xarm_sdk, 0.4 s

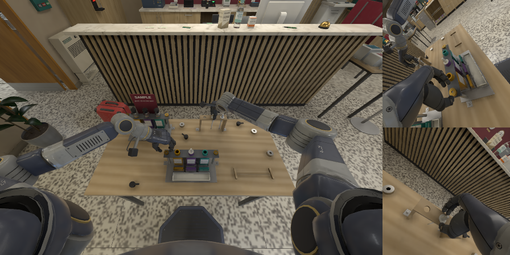R 654 -138 145, 0 0 -100, 100 1 0, 27, tips 15 26 124, 24 68 125, 7 68 125, -10 41 66, -21 39 59. L 405 127 172, 0 0 -100, -20 98 0, 30, tips 16 -24 124, 23 -69 126, 6 -70 125, -10 -41 66, -22 -39 60. Base. Head 0 52. Camera 109 1 725, 61 0 -79, 0 -100 0
right.set_servo_cartesian([654.4, -137.9, 144.9, -180.0, 0.0, 90.3])
right.set_gripper_position(241)
right.move_thumb(15.0, 25.8, 124.0)
right.move_index(23.9, 68.1, 125.0)
right.move_middle(6.7, 67.9, 125.4)
right.move_ring(-9.8, 40.6, 66.2)
right.move_little(-20.9, 38.7, 59.3)
left.set_servo_cartesian([404.9, 127.0, 171.8, -179.9, 0.2, -168.5])
left.set_gripper_position(268)
left.move_thumb(15.7, -24.0, 123.9)
left.move_index(23.3, -69.0, 125.5)
left.move_middle(6.5, -69.6, 124.9)
left.move_ring(-10.2, -40.7, 66.3)
left.move_little(-21.6, -38.6, 59.9)
base.move(0.0, 0.0, 0.0)
head.move(0.1, 52.0)

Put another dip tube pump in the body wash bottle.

right.set_servo_cartesian([654.4, -138.0, 145.0, -180.0, 0.0, 90.3])
right.set_gripper_position(163)
right.move_thumb(15.0, 29.8, 124.0)
right.move_index(23.9, 64.1, 125.0)
right.move_middle(6.7, 62.9, 125.4)
right.move_ring(-9.9, 40.7, 66.3)
right.move_little(-20.6, 38.6, 59.3)
left.set_gripper_position(266)
left.move_thumb(15.5, -23.9, 123.9)
left.move_index(23.3, -68.9, 125.5)
left.move_middle(6.7, -70.2, 125.0)
left.move_ring(-10.2, -40.7, 66.4)
left.move_little(-21.1, -39.1, 59.5)
base.move(-0.1, 0.1, 0.0)
